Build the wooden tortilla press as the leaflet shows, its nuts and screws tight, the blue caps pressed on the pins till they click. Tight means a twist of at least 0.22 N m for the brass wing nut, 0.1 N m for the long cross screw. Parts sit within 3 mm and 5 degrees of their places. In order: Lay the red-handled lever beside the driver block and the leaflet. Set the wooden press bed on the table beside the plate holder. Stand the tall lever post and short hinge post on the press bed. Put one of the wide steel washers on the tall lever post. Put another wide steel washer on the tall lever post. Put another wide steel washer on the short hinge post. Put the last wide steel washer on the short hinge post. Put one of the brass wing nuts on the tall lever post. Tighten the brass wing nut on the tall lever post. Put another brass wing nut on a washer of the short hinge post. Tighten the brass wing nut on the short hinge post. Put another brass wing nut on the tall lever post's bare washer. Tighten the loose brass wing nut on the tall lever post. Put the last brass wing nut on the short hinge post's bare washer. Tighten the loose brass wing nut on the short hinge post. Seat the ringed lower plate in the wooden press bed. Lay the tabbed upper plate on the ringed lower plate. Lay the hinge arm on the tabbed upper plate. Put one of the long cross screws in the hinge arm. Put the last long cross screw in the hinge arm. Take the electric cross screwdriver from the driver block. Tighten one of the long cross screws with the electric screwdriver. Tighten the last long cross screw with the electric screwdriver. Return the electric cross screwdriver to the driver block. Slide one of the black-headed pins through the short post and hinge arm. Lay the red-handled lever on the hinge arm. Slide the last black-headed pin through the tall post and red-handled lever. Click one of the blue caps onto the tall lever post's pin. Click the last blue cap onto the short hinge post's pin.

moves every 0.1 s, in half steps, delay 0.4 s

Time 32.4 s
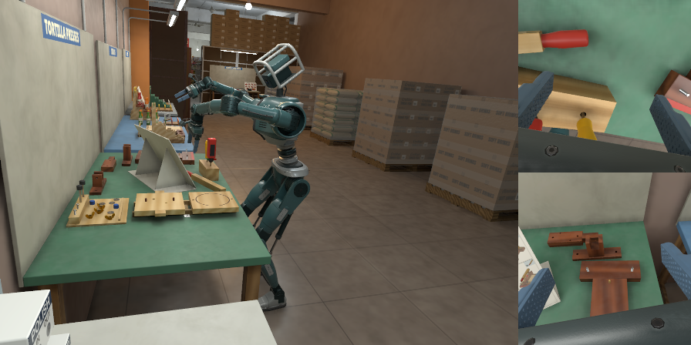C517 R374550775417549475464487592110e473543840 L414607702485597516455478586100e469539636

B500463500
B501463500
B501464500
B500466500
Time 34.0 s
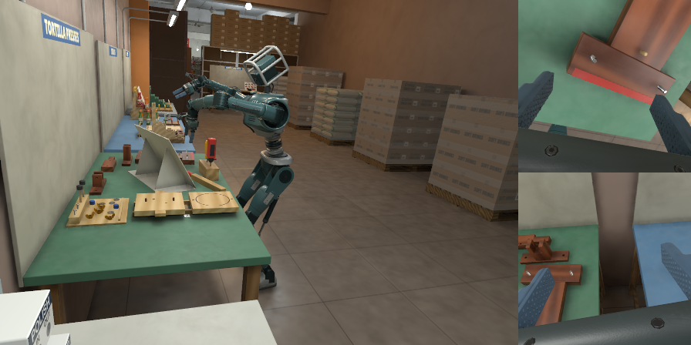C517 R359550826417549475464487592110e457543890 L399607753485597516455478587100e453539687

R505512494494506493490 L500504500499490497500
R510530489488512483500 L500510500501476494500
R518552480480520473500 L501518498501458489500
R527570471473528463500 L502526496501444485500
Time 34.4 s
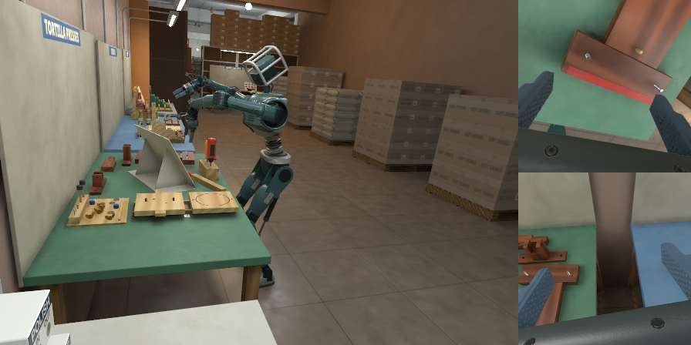C517 R358550828417549475464487592110e457543892 L398607755485597516455478587100e453539689

R532584464468536456500 L503530499500434482500
R534590461467542453500 L501532498499428484500
R537592460469546452500e464478472 L502532496498424486500
R538590462473548454500e464478470 L502530496498426486500
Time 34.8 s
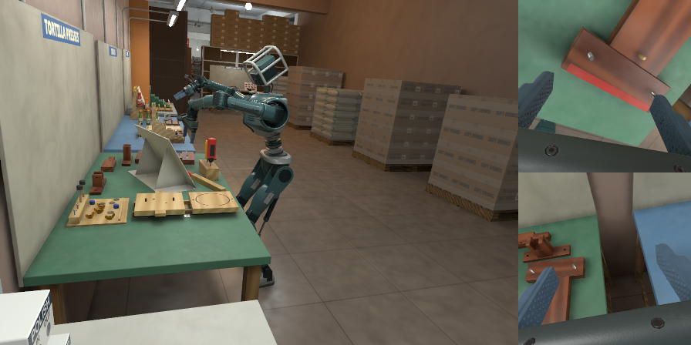C517 R360556826421556477471499596100e455542891 L398609755486598514440481577100e452539690

R538590462475550455500e459486465 L502532496495428487500
R538590462477552454500e456490462 L503536499494432488500
R538590461481556456500e452492455 L503546499495442491500
R538588462487558458500e451496450 L502550496496458494500
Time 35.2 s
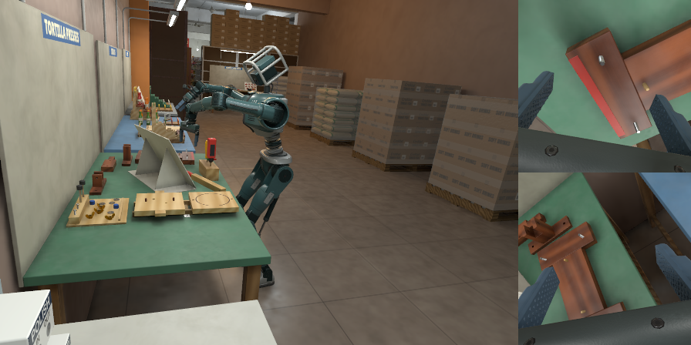C517 R368575817437576483505526596100e449538886 L399616754492599507407490536100e450541695

R538590461491560458500e449500445 L501546498497476496500
R538588462493560459500e449510440 L500538500
R537586464496560463500e454516443 L499520502500498500500
R536586466500558467500e457522442 L500508500
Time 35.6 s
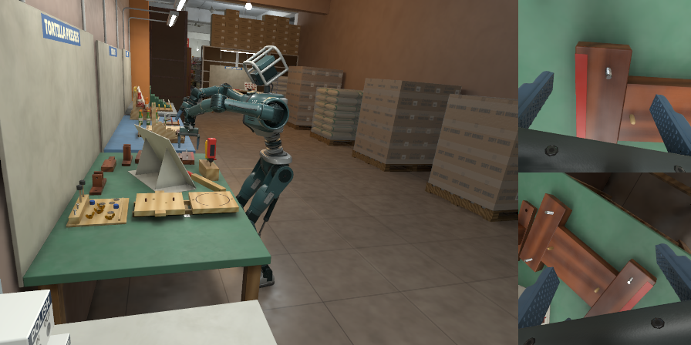C517 R376594809459591490550532580100e439536878 L399624754499600501401499488100e449544701

R529582472501544474500e464528450
R521578479500532480500e472532460
R510560489501518489500
R504540495500506496500
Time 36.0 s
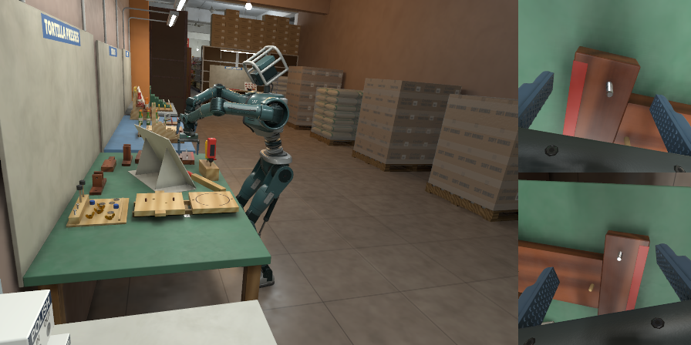C517 R384613801485599497587514547100e429538866 L400632754500600500403500477100e448549703

R501520498 L500498500
R500506500
hold
hold
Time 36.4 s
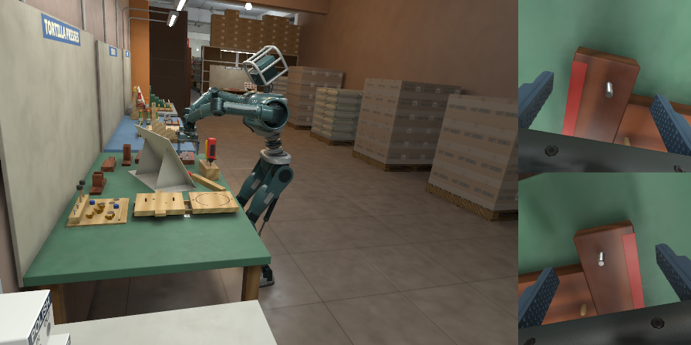C517 R389629797500600500597500523100e423543857 L400632754500600500403500477100e448549703

R500510500 L500510500
R500522500 L501522498
R502538501500502500500 L501538498500502500500
R500546500 L504546497
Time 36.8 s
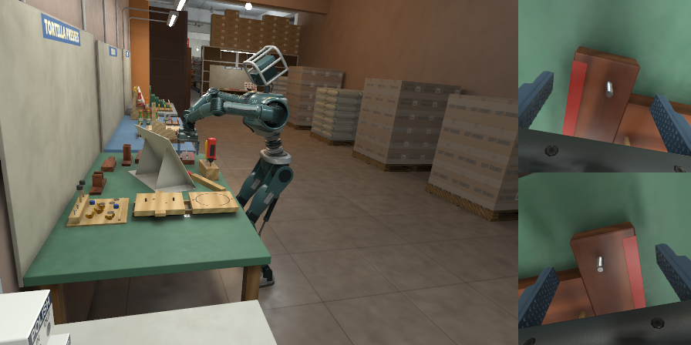C517 R389632797500600500597500523100e422545857 L400632754500600500403500477100e448549703

R500546500 L503548499
R500540500 L501540498
R500530500499500502500 L498530499
R500520500 L500520500
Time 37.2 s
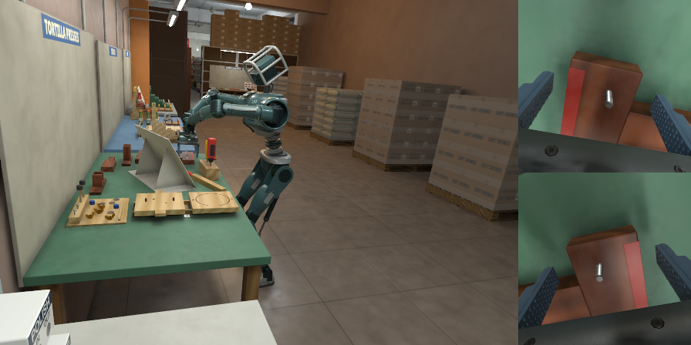C517 R389638797500600500597500522100e421547856 L400638753500600500403500477100e448551704

L500510500
R500502500
hold
R500500500500500500460 L500500500500500500460
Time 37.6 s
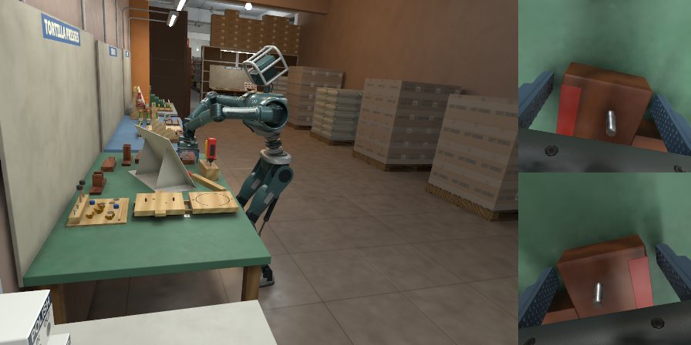C517 R389646797500600500597500523100e420551854 L400645753500600500403500477100e448557705

R500500500500500500460 L500500500500500500460
R500500500500500500460 L500500500500500500460
R500500500500500500460 L500500500500500500460
R500500500500500500460 L500500500500500500460
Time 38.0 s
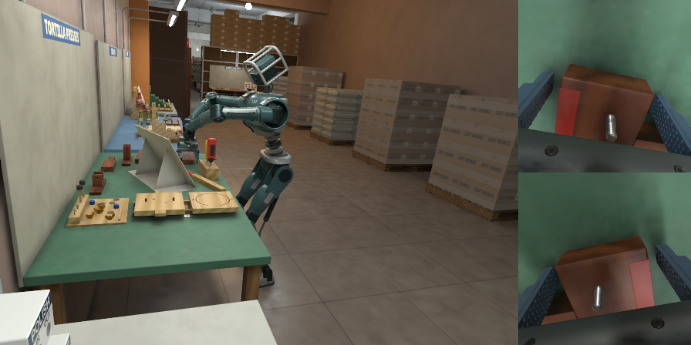C517 R389646797500600500597500523099e420552854 L400646753500600500403500477099e448558705

R498500499500500500490 L500500500500500500490
R500500500500500500490 L500500500500500500490
R500500500500500500490 L500500500500500500490
hold
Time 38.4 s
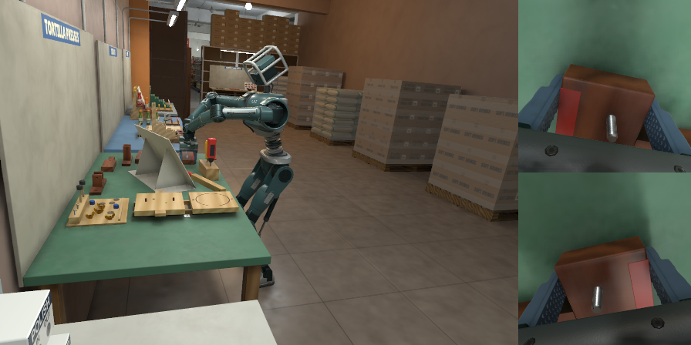C517 R390646797500600500597500523075e420552854 L400646753500600500403500477075e448558705

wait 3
R500492500 L500492500
R500482500 L500482500
R500464500 L500464500
R498448499 L498448499
R496440498e510462516 L496438500
R498438499 L497436501
R498458499 L498456499
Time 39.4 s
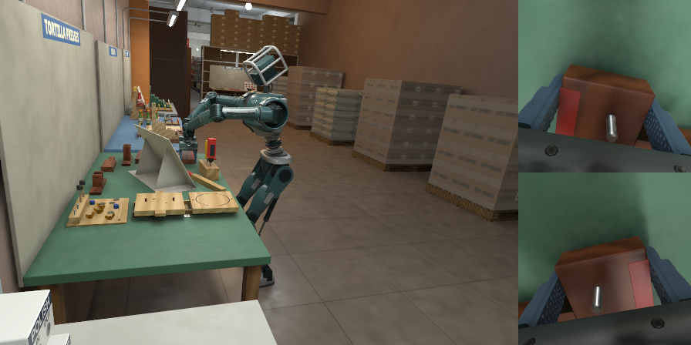C517 R390644797502600500597498523075e420551854 L400644753503600501403503477075e448557705

R498482499
hold
hold
L497494501498500508500
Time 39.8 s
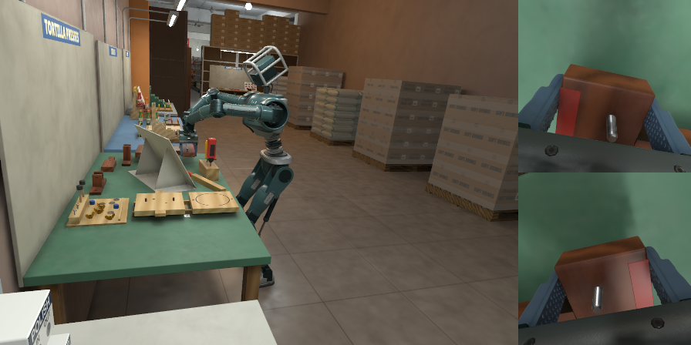C517 R390633797502600500597498522075e422546856 L400633753503600500403503477075e448551703

L497494501498500510500
R498488499498500508500 L498488499497500512500
R500476496498500508500 L499474497497500516500
R504454491498500508500 L503454493497500516500
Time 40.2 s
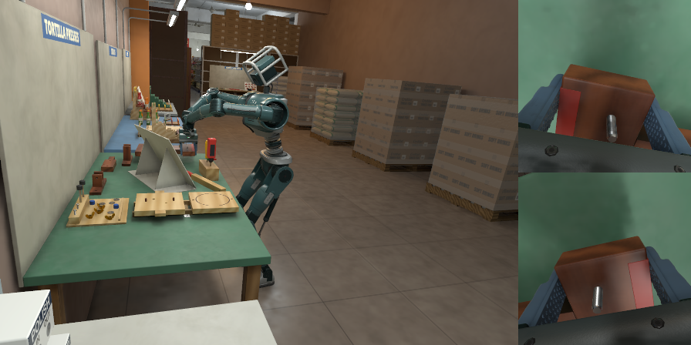C517 R390633797503600500597497522075e422545856 L400632753503600501403503477075e448550703

R512434488499500506500 L510434489
R516418485 L513418486
R517410484 L514410484
R517406484 L514406484
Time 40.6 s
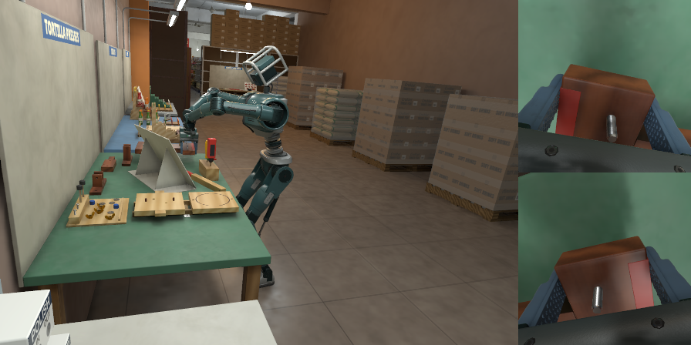C517 R390630796499600499597501523075e423544857 L401630753500600500403499477075e448548702

R517404484501500503500 L515404483
R518404484e512458499 L517404484
R518406484501498503500e512456494 L517404484498500510500
R518406484e512458494 L515404483
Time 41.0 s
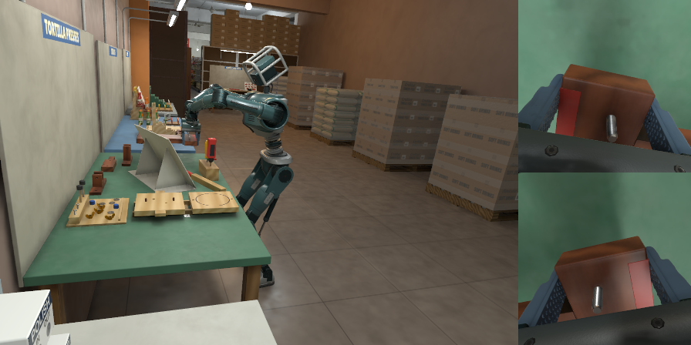C517 R393613793498600499597502523075e425538859 L404613750499600499403499476075e451537696

R518406484e512460493 L515404483
R517408484e511462490 L513406482
R516414485e512464488 L514412484
R514428489501498503500e510470489 L510426487
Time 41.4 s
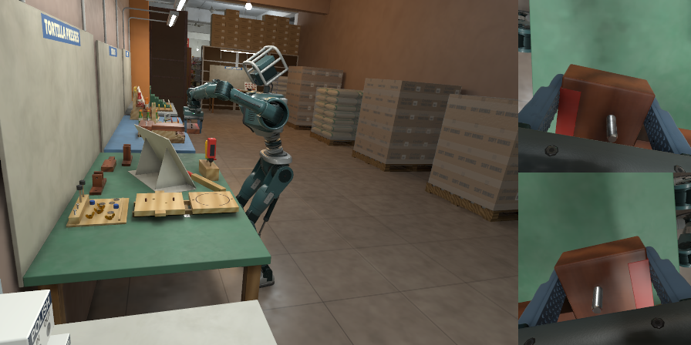C517 R396593789498600499597502524075e427529859 L408593746499600500403498476075e456526691

R510448494e508478493 L506446492498500510500
R506468496e504486495 L503466495
Re503494499
hold
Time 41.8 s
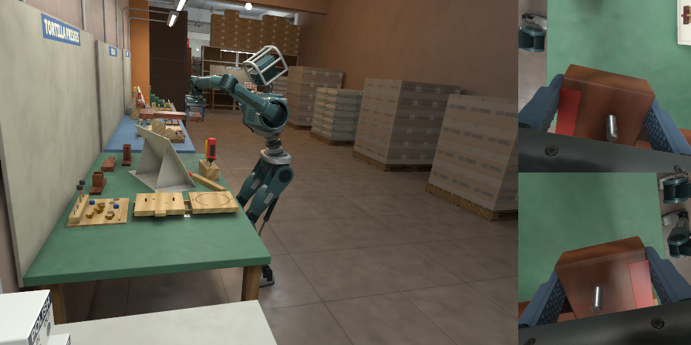C517 R400575786498600499597502524075e429521857 L411575743499600500403499476075e462517687

hold
hold
hold
B500501500
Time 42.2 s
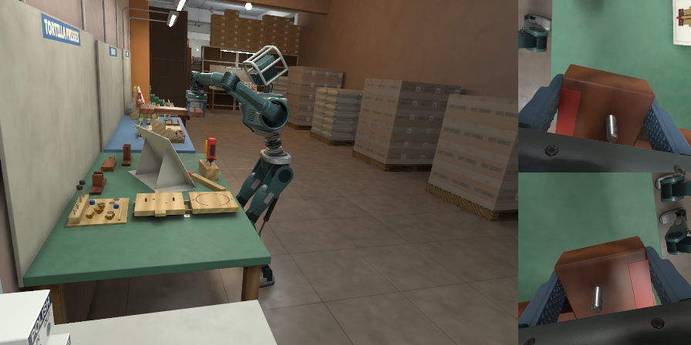C517 R401570785498600499597502524075e430519856 L412570742499600500403499476075e464514687

B500503500
B500505500
B500506500
B499507500
B499509500
B500511500
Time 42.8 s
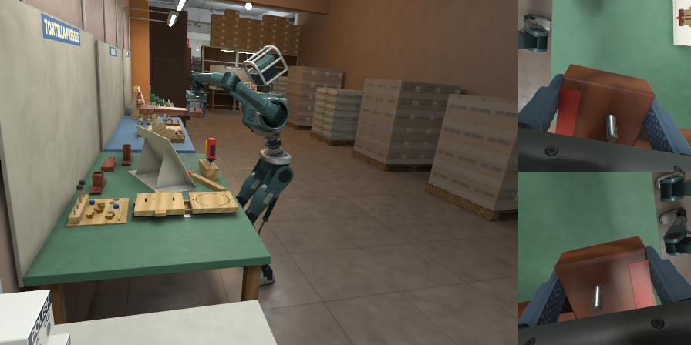C517 R401570785498600499597502524075e430519855 L412570742499600500403499476075e464514686

B500512500
B499514500
B499515500
B499517500
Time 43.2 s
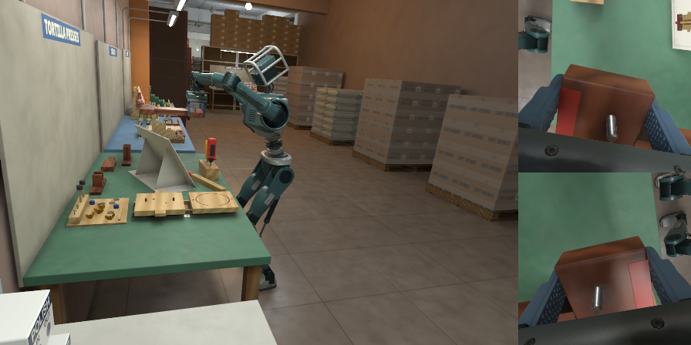C517 R402570782499600499597502524075e432519852 L413570739499600500403499476075e465514683

B499518500
B499520500
B500520500
B500522500
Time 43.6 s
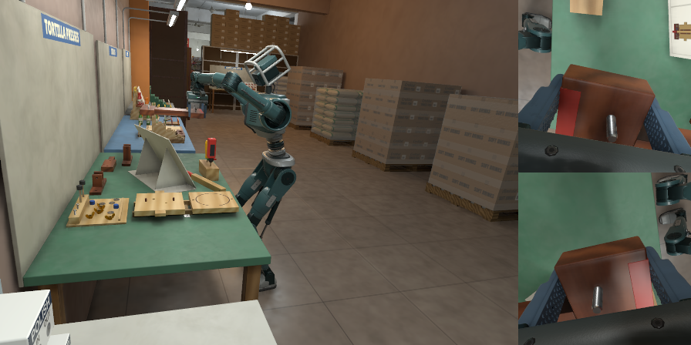C517 R404570776499600499597502524075e433519847 L415570733499600500403499476075e467514678

B499524500
B498525500
B499526500
B499527500
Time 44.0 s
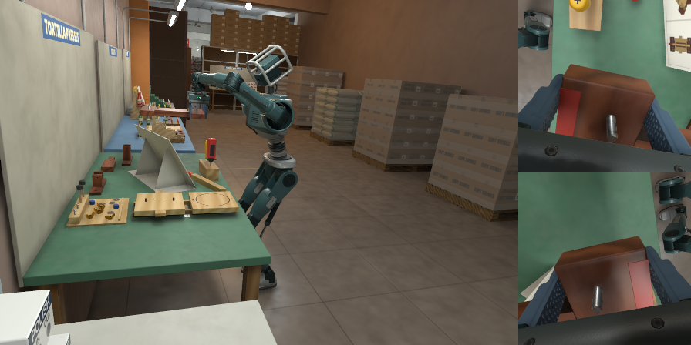C517 R407570768498600499597502524075e436519839 L418570725499600500403499476075e469514670

R500496500 L496494498 B499528499
B499529499
B499531500
B498532500
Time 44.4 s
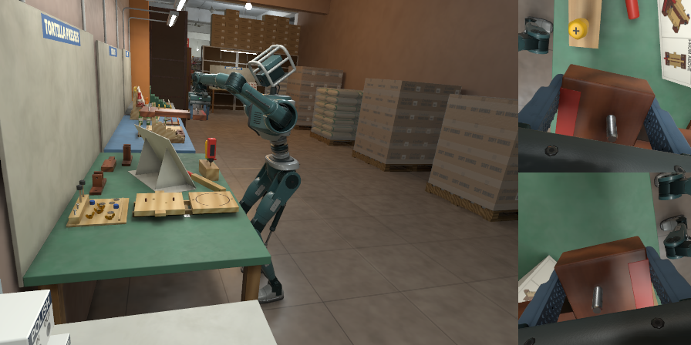C517 R410570758498600499597502524075e440519829 L421570715499600500403499476075e473514660

B498533500
B498534500
B499535500
B499535500
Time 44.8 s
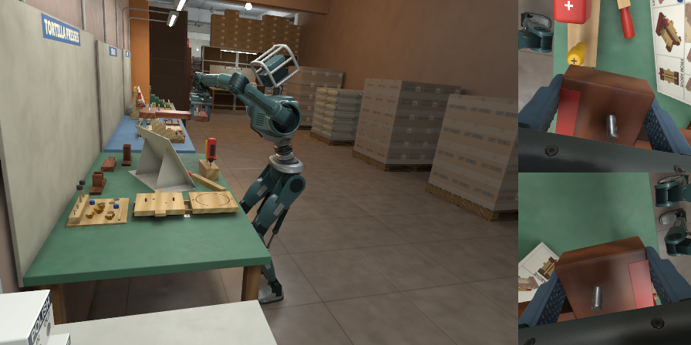C517 R414570747499600499597502523075e444519817 L425570704499600500403499476075e477514648

B499536500
B498537500
B498537500
B498539500
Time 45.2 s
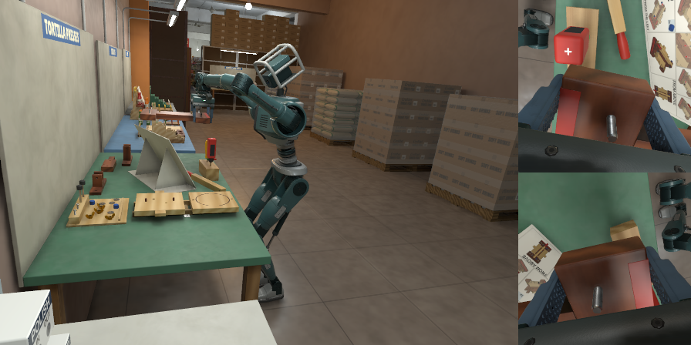C517 R419570733498600499597502523075e449519803 L430570690499600500403499476075e482514634

B498539500
B498539500
B499540500
B499541499
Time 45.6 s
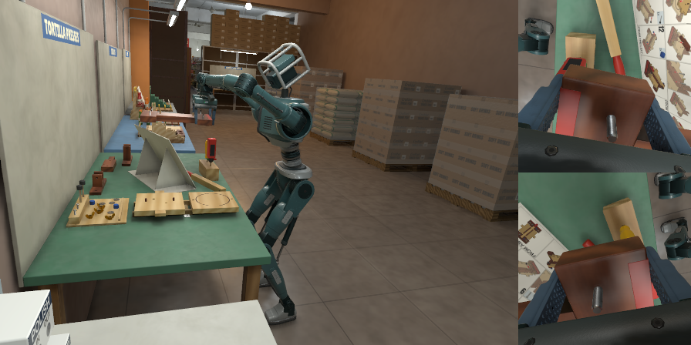C517 R424570718498600499597502523075e454519788 L435570675499600500403499476075e487514619

B498541499
B498541500
B498541500
B498541500
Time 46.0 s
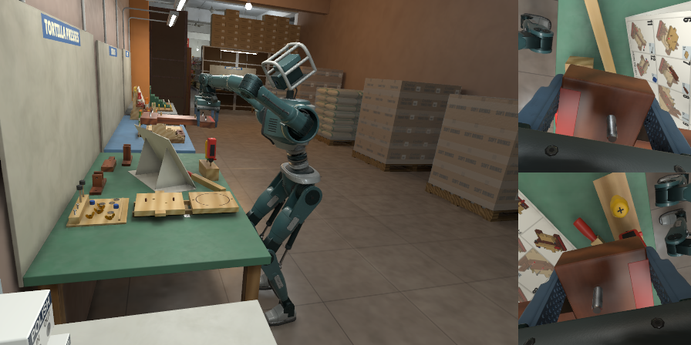C517 R429570702498600499597502523075e459519772 L441570659499600500403499476075e492514603

B498542500
B498542500
B498542500
B499542500
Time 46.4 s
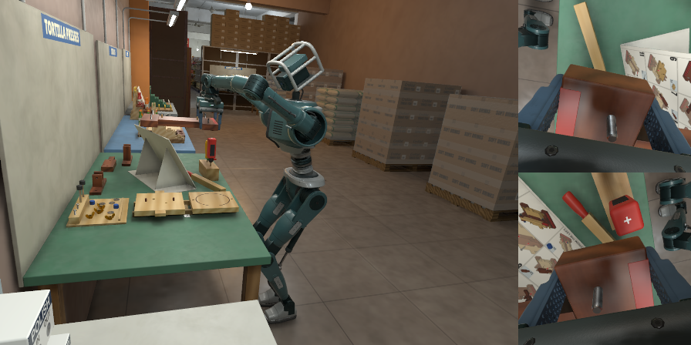C517 R435570685498600499597502523075e465519756 L446570642499600500403499476075e498514586

B499542500
B498541500
B498541500
B498541500
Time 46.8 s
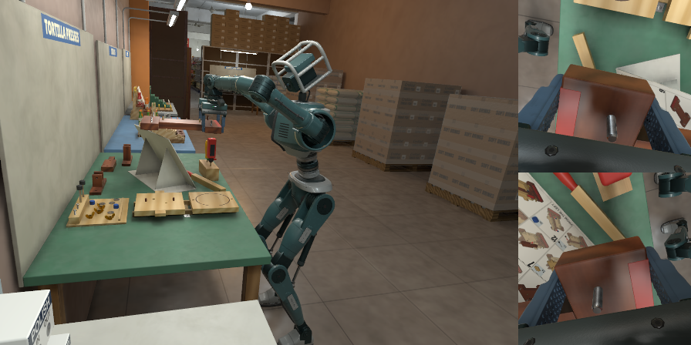C517 R441570668498600499597502523075e471519739 L452570625499600500403499476075e504514569

B498541500
B498541500
B499540499
B499539499
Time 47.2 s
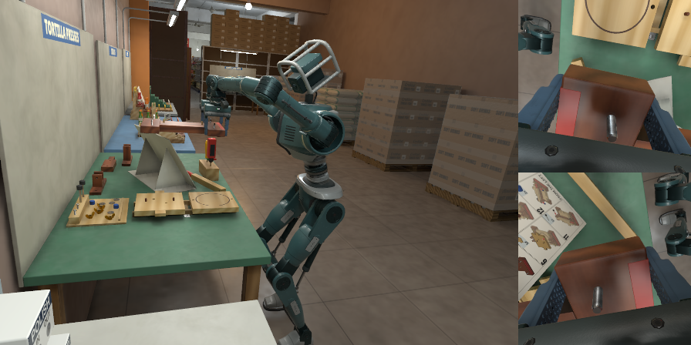C517 R447570651499600499597502523075e477519722 L458570608499600500403499476075e510514552

B498538500
B498538500
B498538500
B498537500
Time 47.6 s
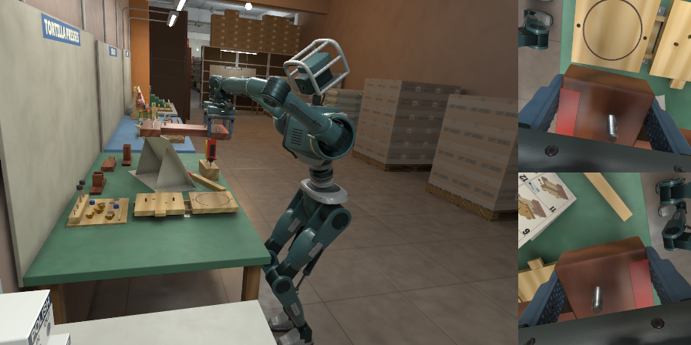C517 R453570634498600499597502523075e482519705 L464570591499600500403499476075e515514536

B498536500
B499535500
B499535500
B499533500
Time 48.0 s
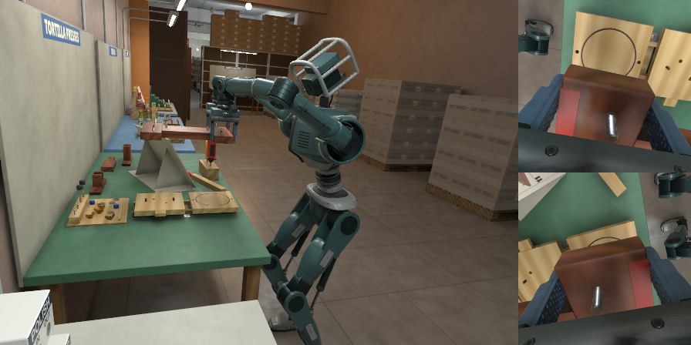C517 R458570619498600499597502523075e488519690 L469570576499600500403499476075e520514521

B499532500
B498531500
B498531500
B499530500
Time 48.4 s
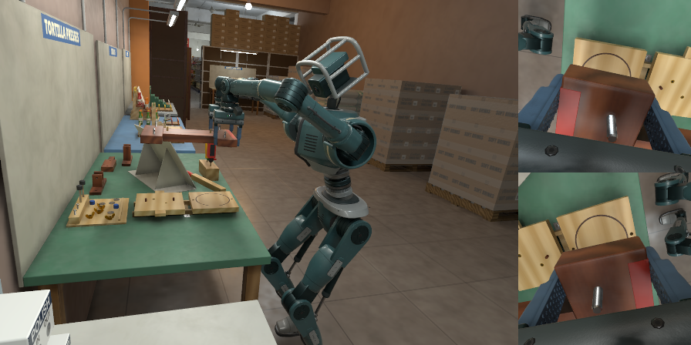C517 R463570605498600499597502523075e493519675 L474570562499600500403499476075e525514506

B499529500
B499527500
B499525500
B499524499
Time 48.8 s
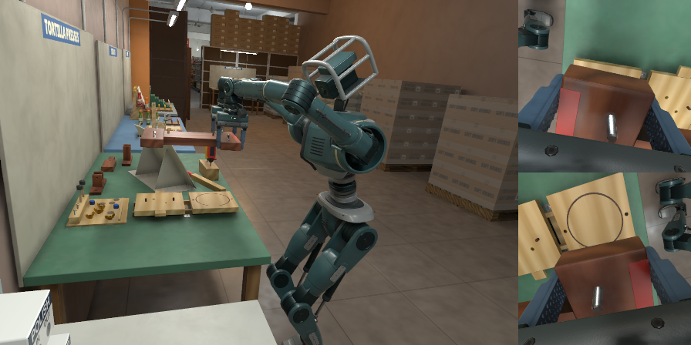C517 R467570592499600499597502523075e497519662 L478570549499600500403499476075e530514493

B499523499
B499522500
B499521500
B499519500
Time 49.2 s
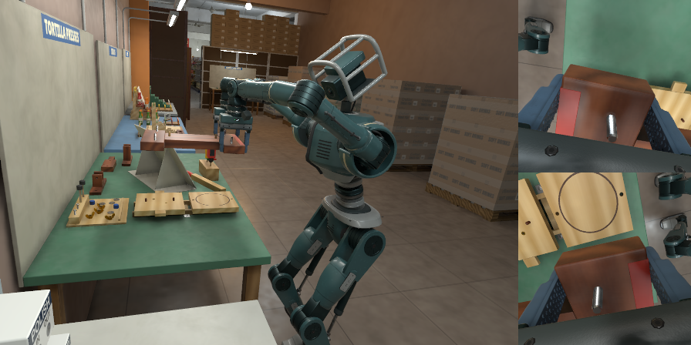C517 R471570581498600499597502523075e501519651 L482570537499600500403499476075e534514482

B499518500
B499516500
B500515500
B500513500
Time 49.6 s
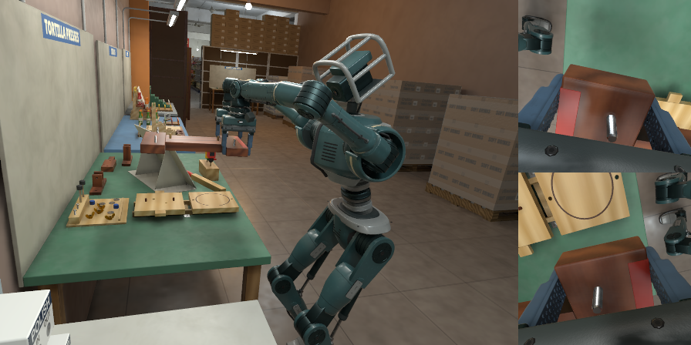C517 R474570572498600499597502523075e504519642 L485570529499600500403499476075e537514473

B499512500
B499510500
B500509500
B500507500
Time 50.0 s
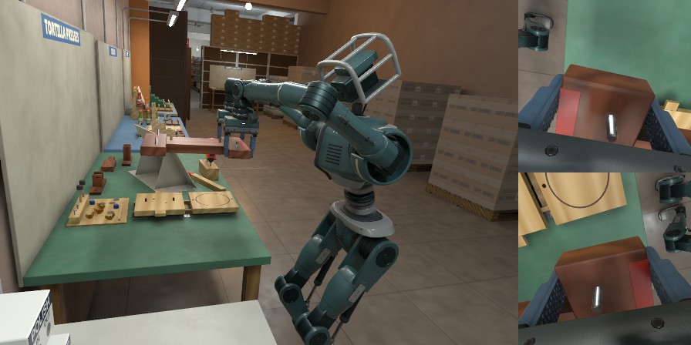C517 R477570565498600499597502523075e507519635 L488570522499600500403499476075e539514466

B500506500
B500504500
B500503500
hold
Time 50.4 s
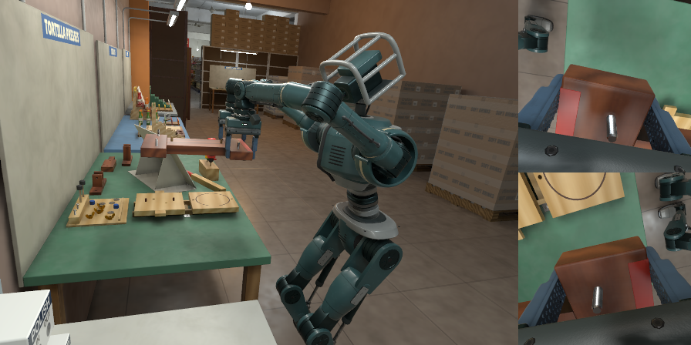C517 R478570561498600499597502523075e508519631 L489570518499600500403499476075e540514462

hold
hold
R505508498501498498500 L505508498498500504500
R509526495502498496500 L510524492
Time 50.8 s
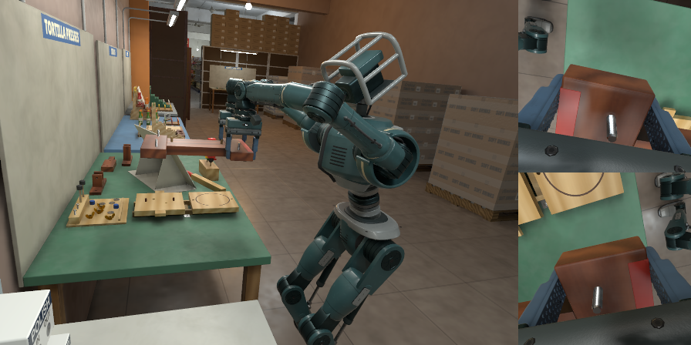C517 R479570559498600499597502523075e509519629 L490570516499600500403499476075e541514460

R512550488 L513548486
R516568485501498503500 L515566483498500510500
R518580484 L520580481
R520586481 L521586479498500508500
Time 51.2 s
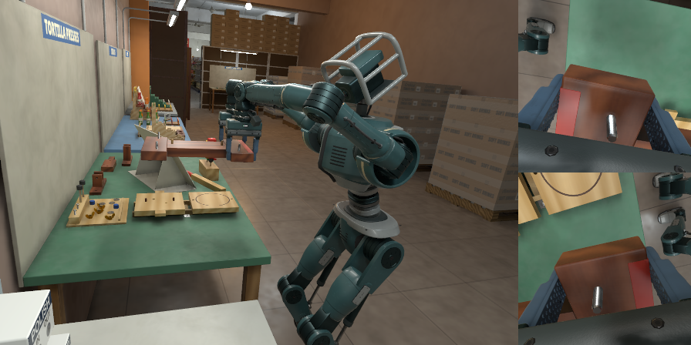C517 R479572558501600500597499523075e508519629 L490572515501600500403501476075e541515460

R520590481 L521588479
R518588480 L521586479
R520590481499498502500e481528476 L520586481
R518590480e480528471 L520586481498500510500
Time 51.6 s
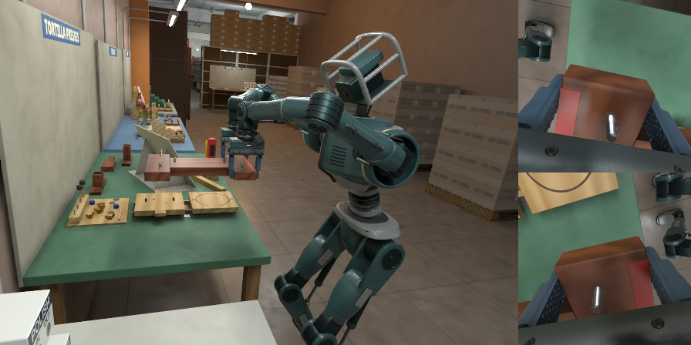C517 R483588555501600500597499524075e505524627 L494588512501600500403501475075e540520455

R518588480e479532468 L520586481
R517586482e480536467 L520584481
R516582485e483536466 L517580486
R511574490 L511572490
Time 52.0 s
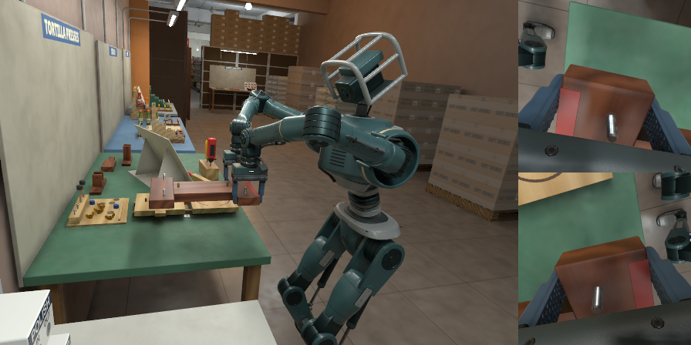C517 R487608551501600500597499525075e501530623 L499608508501600500403502474075e539528449

R505564494 L507564494498502510500
R502556496 L503554497
R498548499 L500546500
R497540501 L497538501
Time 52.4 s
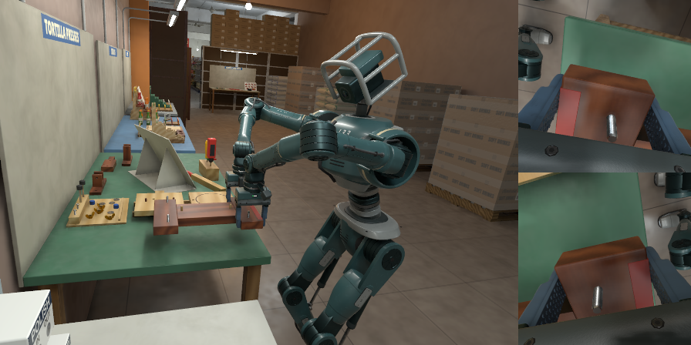C517 R491627547501600500596499526075e496538616 L503627504501600500404501473075e538536447

R497532501 L499530502
R498526499 L500524500498502510500
R498516499 L497516501
R496508500 L497508501
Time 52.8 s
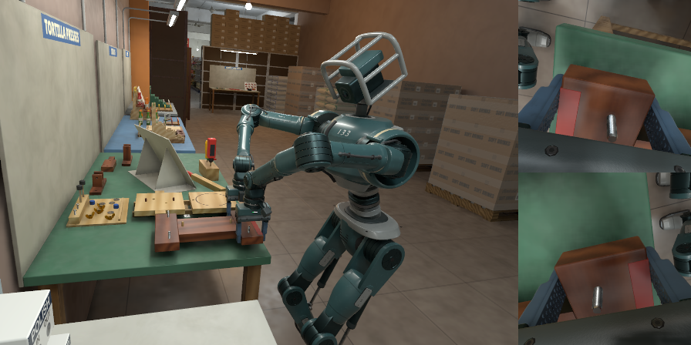C517 R491639546501600500596499527075e494546612 L504639503502600500404502473075e536544448

R497502501
hold
hold
hold
